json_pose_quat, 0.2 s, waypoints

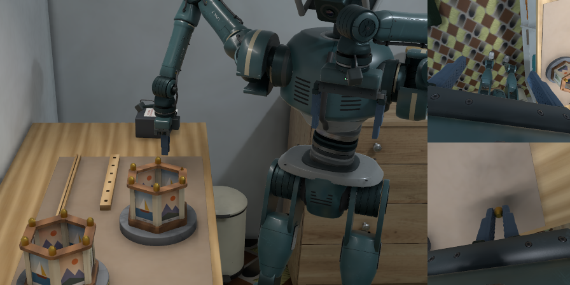R 46 -504 75, 0 0 -100, -97 -26 0, 15. L 486 113 439, 0 0 -100, 0 -100 0, 110. Base. Camera 1663 298 934, -84 -33 -42, -38 93 2
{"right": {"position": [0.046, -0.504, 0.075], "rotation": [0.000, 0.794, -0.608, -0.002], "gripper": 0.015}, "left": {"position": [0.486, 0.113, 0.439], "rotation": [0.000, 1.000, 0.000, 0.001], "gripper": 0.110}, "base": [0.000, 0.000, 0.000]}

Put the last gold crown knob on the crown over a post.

{"right": {"position": [0.088, -0.487, 0.102], "rotation": [0.000, 0.795, -0.607, 0.001], "gripper": 0.000}, "base": [0.000, 0.000, 0.001]}
